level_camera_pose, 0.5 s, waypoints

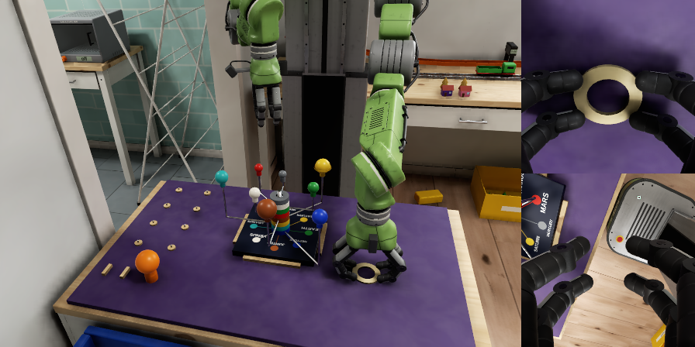R -7 401 930, 0 100 0, -14 0 99, 29, tips 19 -22 147, 18 23 147, -18 22 146, -18 -22 146. L 181 618 599, 0 100 0, 99 0 -15, 38, tips 19 27 131, 18 -27 131, -18 -27 131, -18 26 131. Base. Camera 1408, -3 52 85, 100 6 0
R498600482500600500486500599029t500500500i500500500m500500500r500500500 L545655400500600500599500485038t500500500i500500500m500500500r500500500 B500500500

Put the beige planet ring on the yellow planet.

Ri500501499 L546639404500600500599500485023t500494498i500507498m500508497r500493498
